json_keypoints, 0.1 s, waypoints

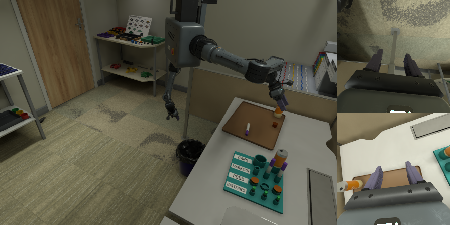R 485 -518 966, 39 -50 -77, -80 -60 -1, 64. L 69 224 441, 42 28 -87, -56 83 0, 60. Base. Camera -517 -1295 1581, 27 79 -56, 96 -29 4
{"right": {"points": [437.8, -457.6, 1057.9, 518.6, -492.8, 966.3, 451.8, -543.5, 965.3]}, "left": {"points": [18.6, 190.9, 544.7, 46.4, 257.3, 440.7, 90.8, 190.8, 440.9]}, "base": [0.0, 0.0, 0.000]}

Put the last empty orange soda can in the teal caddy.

{"right": {"points": [515.7, -392.8, 1057.5, 596.6, -428.1, 966.1, 529.9, -479.0, 965.2]}, "left": {"points": [18.3, 190.5, 544.3, 46.6, 257.1, 440.6, 91.1, 190.6, 440.9]}, "base": [-0.1, 0.0, 0.000]}
